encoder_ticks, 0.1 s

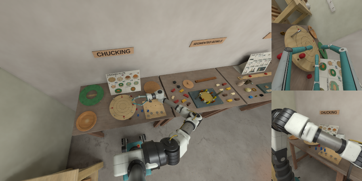R joints 48 61 -70 96 -24 55 136, 500 -63 129, -2 98 -18, 87 11 49, 35, tips 0 -24 199, 21 12 199, -21 12 199. Torso joints 329. Base. Head -10 58. Camera 88 -22 1005, 52 -9 -85, -17 -98 -1
2600,2740,1248,3138,1774,2672,3598,35,0,-24,199,21,12,199,-21,12,199,329,0,0,2048,1934,2707

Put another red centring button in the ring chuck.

2742,2643,1213,2980,1668,2860,3558,35,0,-24,199,21,12,199,-21,13,199,329,0,0,2048,1935,2708
